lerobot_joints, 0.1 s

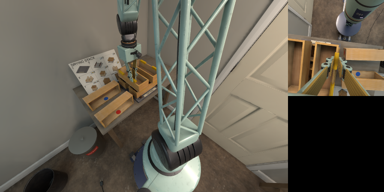R joints 21 15 129 0 37 -20, 516 -185 220, 0 0 -100, 1 100 0, 17. Torso joints 64. Base. Camera 36 156 690, 47 -45 -76, -69 -72 0
{"j1.pos": 20.9, "j2.pos": 14.5, "j3.pos": 129.1, "j4.pos": 0.2, "j5.pos": 36.6, "j6.pos": -20.5, "grip.pos": 10, "t1.pos": 64.4, "forward.pos": 0.0, "left.pos": 0.0, "turn_left.pos": 0.0}

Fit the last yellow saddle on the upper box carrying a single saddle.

{"j1.pos": 20.9, "j2.pos": 14.5, "j3.pos": 129.1, "j4.pos": 0.1, "j5.pos": 36.6, "j6.pos": -20.4, "grip.pos": 6, "t1.pos": 64.4, "forward.pos": 0.0, "left.pos": -0.1, "turn_left.pos": 0.0}
